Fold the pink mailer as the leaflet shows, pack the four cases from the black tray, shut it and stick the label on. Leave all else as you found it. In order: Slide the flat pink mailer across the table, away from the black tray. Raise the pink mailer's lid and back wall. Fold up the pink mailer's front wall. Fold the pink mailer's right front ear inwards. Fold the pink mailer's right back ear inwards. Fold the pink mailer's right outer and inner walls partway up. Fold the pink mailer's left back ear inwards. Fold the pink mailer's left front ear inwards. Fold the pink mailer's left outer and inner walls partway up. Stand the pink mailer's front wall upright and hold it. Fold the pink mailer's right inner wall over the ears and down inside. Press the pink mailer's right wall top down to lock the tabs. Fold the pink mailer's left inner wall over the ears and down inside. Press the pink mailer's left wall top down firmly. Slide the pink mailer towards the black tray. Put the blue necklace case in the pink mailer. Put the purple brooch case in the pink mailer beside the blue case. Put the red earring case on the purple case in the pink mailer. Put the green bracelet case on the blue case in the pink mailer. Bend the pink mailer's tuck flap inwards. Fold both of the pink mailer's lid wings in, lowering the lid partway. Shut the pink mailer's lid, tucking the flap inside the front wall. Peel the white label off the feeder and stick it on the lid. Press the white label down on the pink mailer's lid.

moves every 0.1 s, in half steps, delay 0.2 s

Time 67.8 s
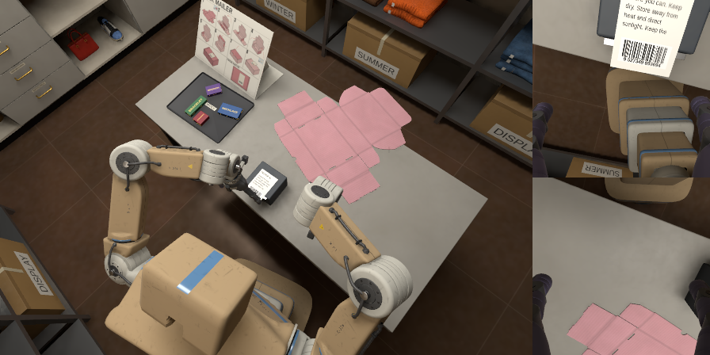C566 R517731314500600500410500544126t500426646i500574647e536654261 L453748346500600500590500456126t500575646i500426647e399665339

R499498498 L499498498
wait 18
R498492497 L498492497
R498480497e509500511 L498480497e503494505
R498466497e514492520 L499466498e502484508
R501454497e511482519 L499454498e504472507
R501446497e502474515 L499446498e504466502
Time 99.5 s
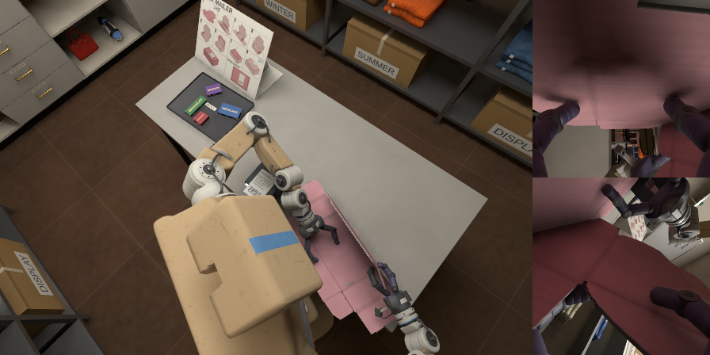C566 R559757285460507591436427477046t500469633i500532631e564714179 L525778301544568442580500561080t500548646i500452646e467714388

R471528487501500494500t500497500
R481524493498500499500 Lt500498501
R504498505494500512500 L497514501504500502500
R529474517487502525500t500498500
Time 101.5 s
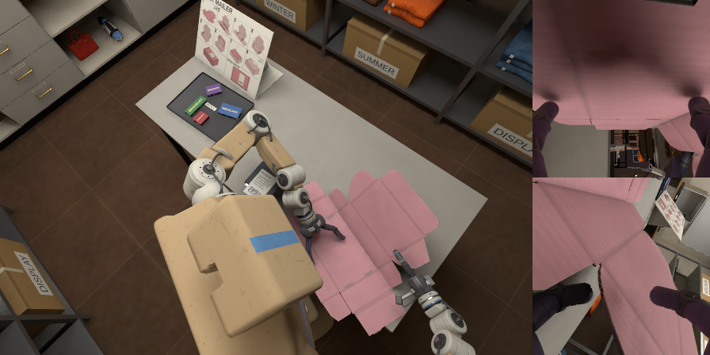C566 R580760294465529589459410513048t500468630i500532631e571709192 L527775302544570443578502562126t500577645i500426647e469712389

R517516437474504502500e511464483 L510492507502458535500i500506501
R495514444477504502500 L507494508503458538500
R466498453478506509500 L507494508503458538500
R441480458478510516500 L509494509500456538500
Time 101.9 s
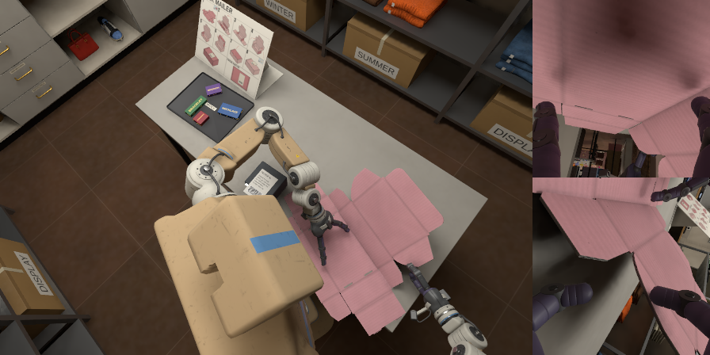C566 R588764281466543583465412532048t500468630i500532631e572702188 L533771304540579454559516579126t500575646i500427649e480705385

R430472462479512519500 L509494509501458537500
R427474462478512520500 L506496510501458537500
R429478468479512523500 L508496511501458537500
R431484478482512522500 L509496509501458537500
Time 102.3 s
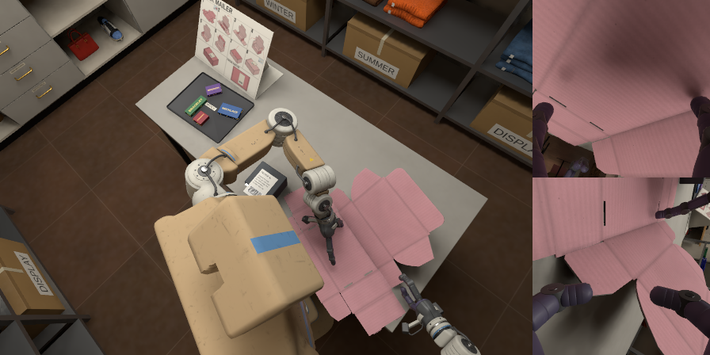C566 R578763272467553578477415548048t500468630i500532631e570696175 L535770307529589466526527593126t500574646i500426647e491699379

R432492488482514522500 L509496509501458537500e534472464
R431500494482514522500 L509494509501458537500e534460464
R429504497484514523500 L508494511501458537500e534464461
R429504497484516523500 L508496511501458537500e529466461
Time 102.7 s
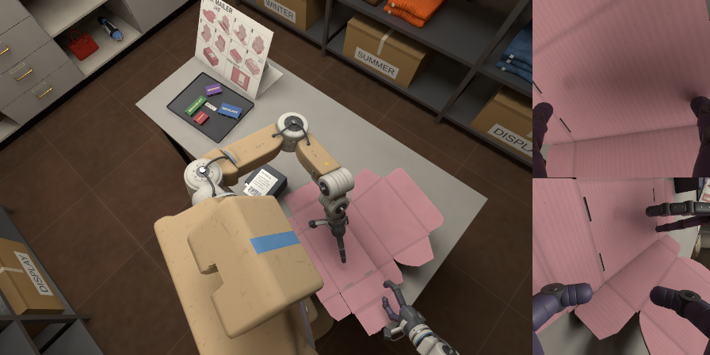C566 R563760266466559573496421562048t500468630i500532631e566694167 L537770309513595473488528595126t500574646i500426646e499694371

R429502497484516523500 L508496511501458537500e529466457
R432502496485516521500 L508496511502460535500e529470452
R433504499485516521500 L509496514502458535500e526478450
R432506505484516523500 L509502514500460534500e525490448
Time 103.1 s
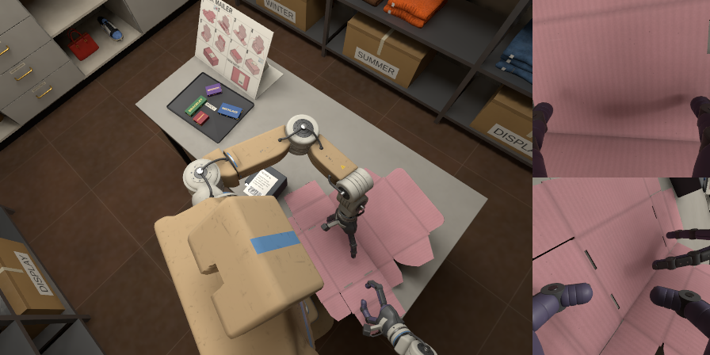C566 R548761265465562570517431570048t500468630i500532631e564695165 L539770311494597475452519586126t500574646i500426646e505686363

R431510530485514521500 L517524515500468527500e524508436
R430514552486514518500 L523546516500478518500e522530426
R430516565487514516500e528540582 L519542512
R431518568487514516500e523544591 L506526505502498501500
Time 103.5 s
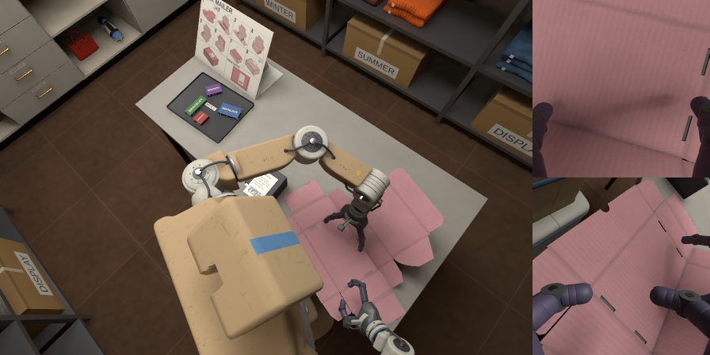C566 R534763267462564567536444574048t500468630i500532631e565699169 L541772314478593472427503569126t500574646i500426646e510684352

R435514570488514514500e515542593 L499516502
R434516567488514514500e505542595 L495514502
R434518567487514516500e496542595 L495516502
R442516565490514515500e491536588
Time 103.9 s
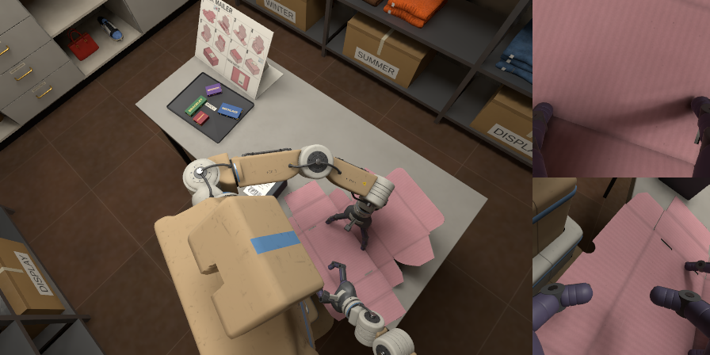C566 R520767282461566565550456575048t500468630i500532631e570708188 L544778315475592471424500566126t500575646i500426646e512688344

R464508540494510508500e491522552 Lt500499501
R486500513498504504500e496508516
hold
hold
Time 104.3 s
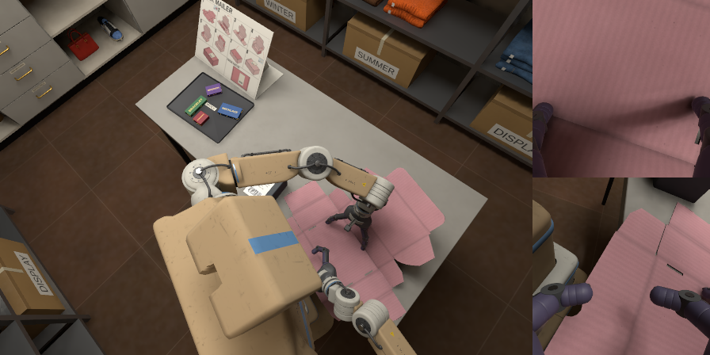C566 R508771294461567563560467573048t500468630i500532631e568716205 L544778315475593471424500566126t500575646i500426646e512688343

R500498500 Lt500498501
hold
R491508500500498500500
R478524500498496499500 Li500499501
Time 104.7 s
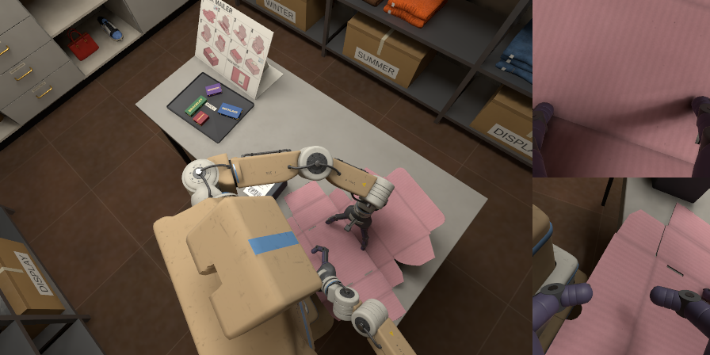C566 R508771294460566563561467572048t500468630i500532631e568716205 L544778315475593471424500566126t500575646i500427646e512689343

R471538503498496499500
R476546508
R485540508
R494532504 Lt500498500i500498499
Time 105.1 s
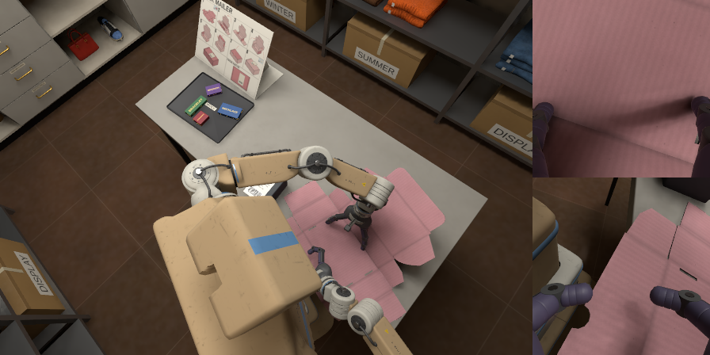C566 R504776294459567562559468574048t500468630i500532631e566720206 L544778315475593471424500565126t500575646i500427647e512688343

R506518505
R520506513 L495516502
R524500515 Li500498499
R519498512
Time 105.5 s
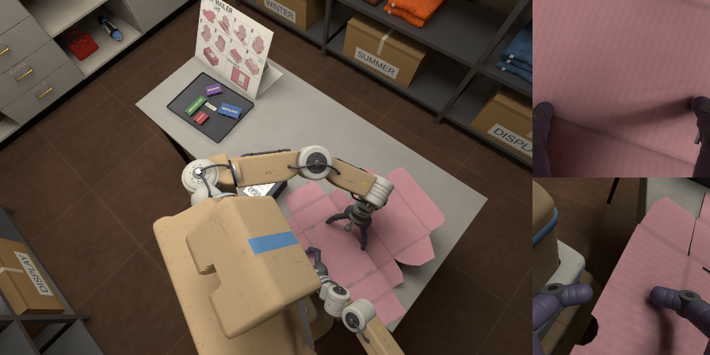C566 R503783295459567562559468574048t500468630i500532630e563724207 L544778315475593471424500565126t500575646i500426647e512689343

R512488506500500500500
R505472503i500501501 Lt500497502i500498499
R504458502
R510452503e521466507
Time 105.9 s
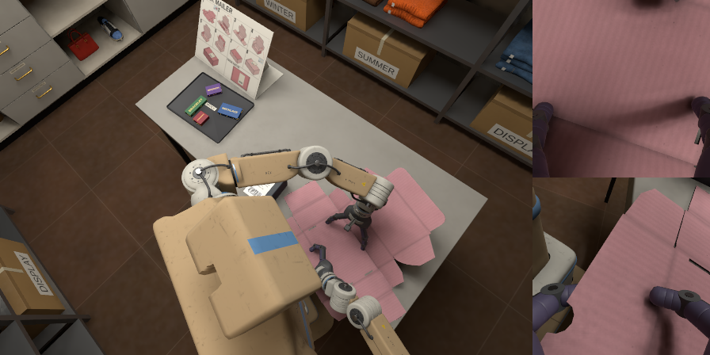C566 R508782298459567562559467574048t500467630i500532630e564722208 L544778315475593471424500565126t500575645i500426647e512689343

R521452504499498497500
R531452500496496494500
R544454498496494491500t500504498 Li500498499
R554460496495490488500 Li500501500
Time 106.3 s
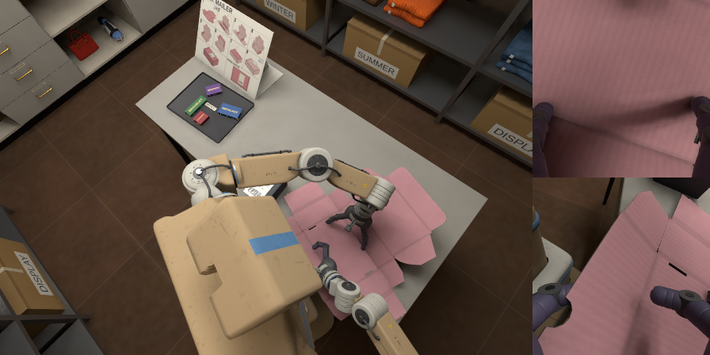C566 R510774298459567562558467574052t500464632i500532631e568716208 L544778315474593472424499565126t500575646i500426647e512688342

R564468493496488487500t500506497
R570478491497486485500
R570492487497484485500t500506497 Li500503501
R569504479498484483500t500505497 Lt500499500
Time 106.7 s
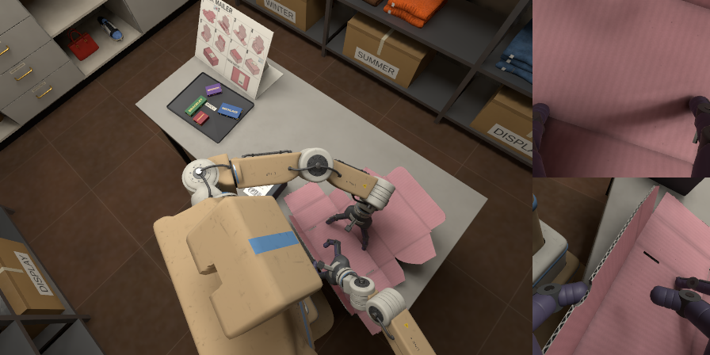C566 R521766297461571558551464578051t500465632i500532631e573706208 L544778315475593472424499565126t500573647i500423645e512689342

R565512475499484484500t500504498e508472480 Li500504501
R560520470498484486500 Li500504502
R541512460489488490500t500502501 Li500505502
R509494444472494497500t500500502 Li500505503
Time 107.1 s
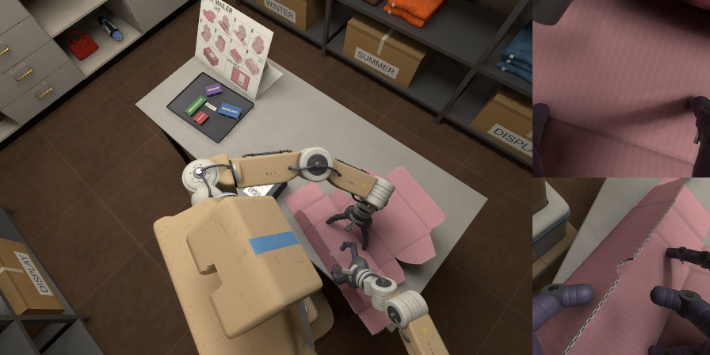C566 R534766293463576553538460583047t500469629i500532631e575699204 L544778315475593472424499565126t500574646i500424645e512689342

R485486429462496500500
R473496416459494501500t500498502 Li500505503
R473514408461492502500 Li500506503
R482532403461492502500t500498501
